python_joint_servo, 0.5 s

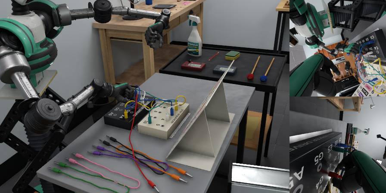R joints 41 40 -79 115 -6 -43 -4, 450 5 869, 79 -10 -61, 12 99 -1, 5, tips 13 33 123, 16 60 125, 6 45 63, -10 42 56, -22 41 51. L joints 95 30 -120 30 0 110 -6, 563 202 1075, 26 -86 -43, 95 30 -1, 8, tips 15 -30 124, 15 -63 125, 6 -43 74, -10 -40 66, -22 -39 59. Torso joints 314. Base. Camera 580 -1249 1550, -6 89 -46, 100 3 -7
right.servo_j([0.716, 0.696, -1.373, 2.015, -0.099, -0.746, -0.070])
right.gripper.move(0.005)
right.move_thumb(0.013, 0.033, 0.123)
right.move_index(0.016, 0.060, 0.125)
right.move_middle(0.006, 0.045, 0.063)
right.move_ring(-0.010, 0.042, 0.056)
right.move_little(-0.022, 0.041, 0.051)
left.servo_j([1.662, 0.526, -2.102, 0.516, 0.005, 1.919, -0.096])
left.gripper.move(0.008)
left.move_thumb(0.015, -0.030, 0.124)
left.move_index(0.015, -0.063, 0.125)
left.move_middle(0.006, -0.043, 0.074)
left.move_ring(-0.010, -0.040, 0.066)
left.move_little(-0.022, -0.039, 0.059)
torso.move(0.314)
base.move(0.000, 0.000, 0.000)

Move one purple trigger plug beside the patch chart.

right.servo_j([0.822, 0.806, -1.336, 2.279, 0.127, -0.931, -0.115])
right.gripper.move(0.008)
right.move_thumb(0.014, 0.030, 0.123)
right.move_index(0.015, 0.063, 0.125)
right.move_middle(0.006, 0.043, 0.069)
right.move_ring(-0.010, 0.040, 0.062)
right.move_little(-0.021, 0.039, 0.056)
left.servo_j([1.660, 0.525, -2.102, 0.515, 0.005, 1.918, -0.097])
left.gripper.move(0.009)
left.move_thumb(0.015, -0.029, 0.125)
left.move_index(0.015, -0.063, 0.126)
left.move_ring(-0.010, -0.040, 0.065)
left.move_little(-0.021, -0.040, 0.059)
